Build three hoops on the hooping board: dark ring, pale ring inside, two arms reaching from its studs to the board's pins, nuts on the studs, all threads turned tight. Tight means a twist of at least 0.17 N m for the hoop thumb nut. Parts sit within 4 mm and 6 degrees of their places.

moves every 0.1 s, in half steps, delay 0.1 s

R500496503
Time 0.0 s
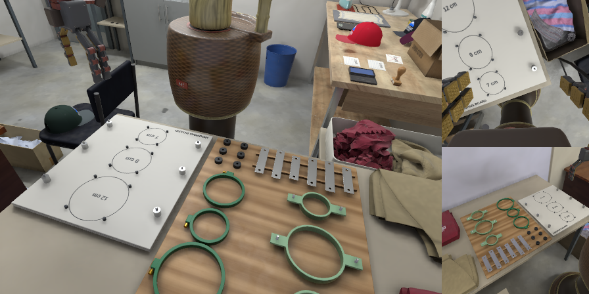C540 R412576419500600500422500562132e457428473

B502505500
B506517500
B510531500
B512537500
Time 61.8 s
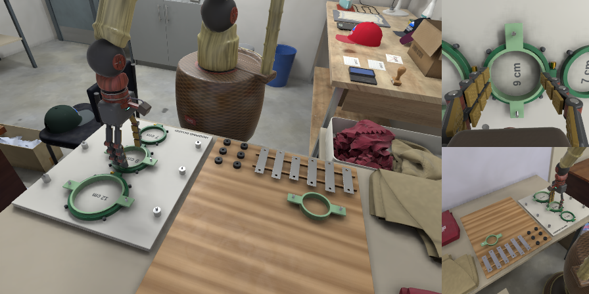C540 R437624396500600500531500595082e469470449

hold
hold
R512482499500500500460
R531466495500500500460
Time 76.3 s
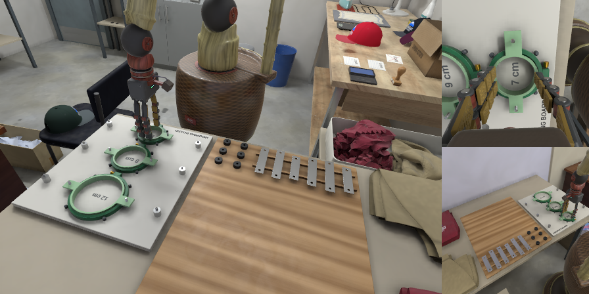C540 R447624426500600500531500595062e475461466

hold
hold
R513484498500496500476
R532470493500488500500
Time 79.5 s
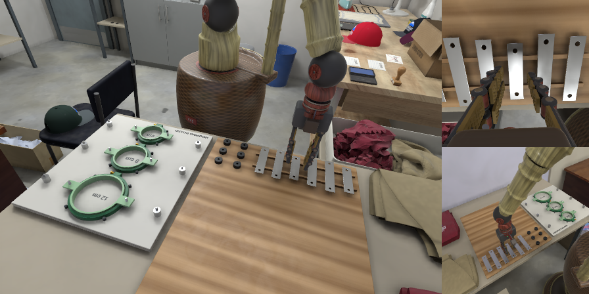C540 R562625391500600500405500530038e533471446

R498514501
R498514501
R500510503
R500506503
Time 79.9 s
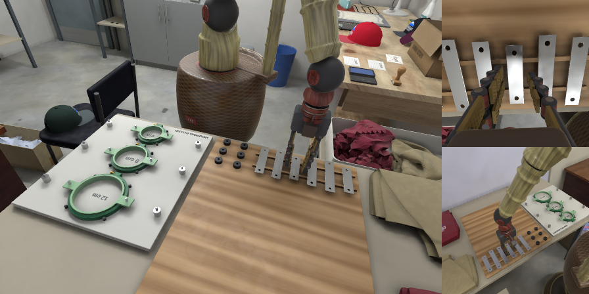C540 R562629391500600500405500531038e533473444

R500502503
hold
hold
hold
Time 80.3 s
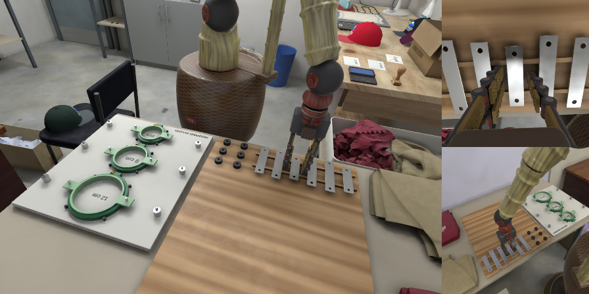C540 R562630391500600500405500531038e534473444

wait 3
R500496503e508494487
Re508494487
R500496503
hold
hold
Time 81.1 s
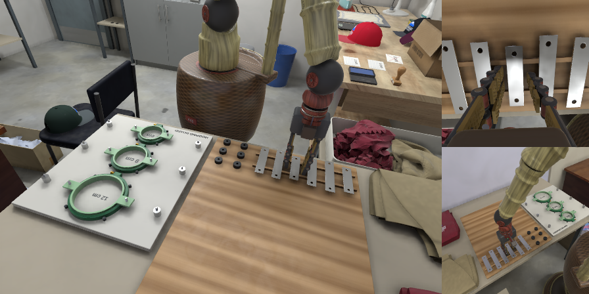C540 R562629391500600500405500531038e534473443

R500496503500500500462
hold
hold
hold
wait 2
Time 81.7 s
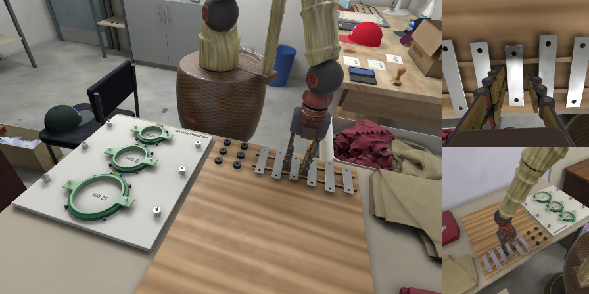C540 R562629391500600501405500531027e534473443

hold
hold
hold
hold
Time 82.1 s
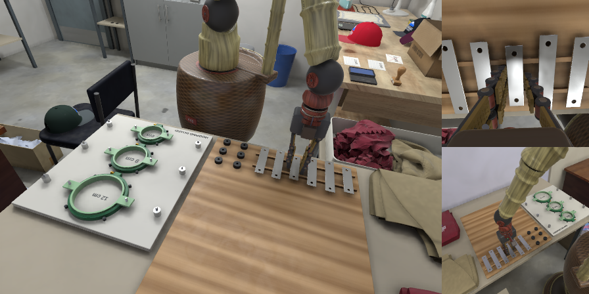C540 R562629391500600501405500531025e534473443

R497486502
R492468499499504498500
R470448490497512500500
R437438479500526500500
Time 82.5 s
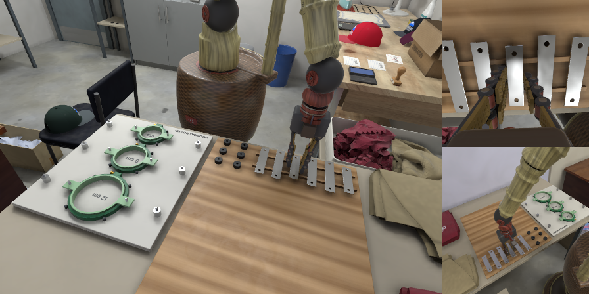C540 R560625390500600500406500534025e531469445

R406442467500538500500
R389454460500546500500
R382466458501550502500
R379472458500552503500
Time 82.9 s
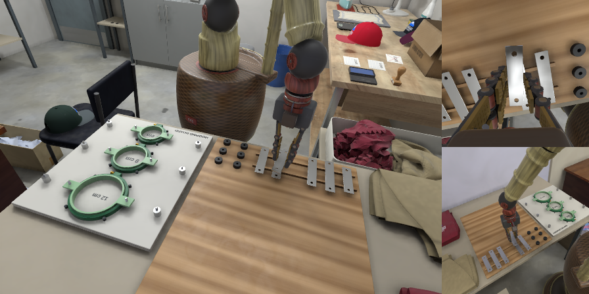C540 R542616384501600500418501557025e519465446

R378476456500552503500
R376482457500552503500
R375486456500552503500
R375490456500552503500
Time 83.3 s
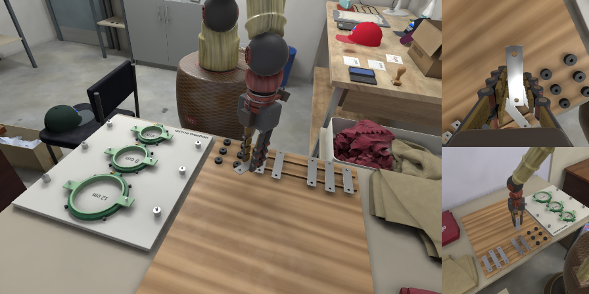C540 R515612373501600500447500585025e507464443

R375490456500552503500
R376494457500552503500
R376496457500552503500
R375500456498552501500
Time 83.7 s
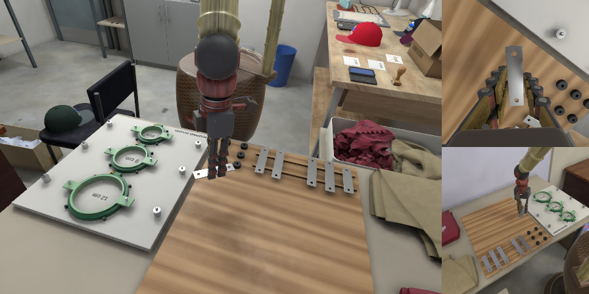C540 R494611365501600500476500597025e496468438

R375504456498552501500
R377508454498552501500
R385514458500548503500
R395522463500544503500
